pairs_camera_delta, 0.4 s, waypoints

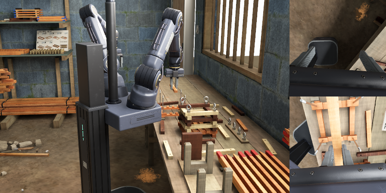R 184 -55 1986, 0 96 27, 100 -3 8, 19. L -223 -215 2248, 2 96 27, 88 -14 46, 110. Base. Camera 670, -1 -96 -27

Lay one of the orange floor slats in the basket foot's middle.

R: position x=-2 y=+38 z=+30 rotation rx=+0.0 ry=-0.3 rz=+3.0 grip=-19 | L: position x=+0 y=+0 z=+0 rotation rx=+0.1 ry=+0.0 rz=+0.1 | base forward=+0 left=+0 turn_left=+0.0
